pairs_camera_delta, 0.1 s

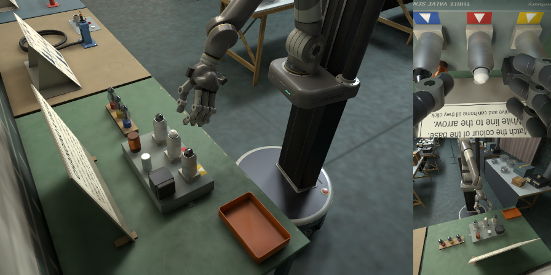R -63 -81 1069, -39 85 35, 53 52 -67, 66, tips 0 -46 176, 30 44 178, 0 44 178, -30 44 178. Base. Camera 880, 1 -74 -67

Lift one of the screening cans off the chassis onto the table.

position x=-8 y=+1 z=+6 rotation rx=+2.8 ry=-2.3 rz=+1.1 grip=+1 thumb thumb_x=+0 thumb_y=+0 thumb_z=+0 index index_x=+0 index_y=-1 index_z=+1 middle middle_x=+0 middle_y=-1 middle_z=+1 ring ring_x=+0 ring_y=+0 ring_z=+1 | base forward=+0 left=+0 turn_left=+0.0
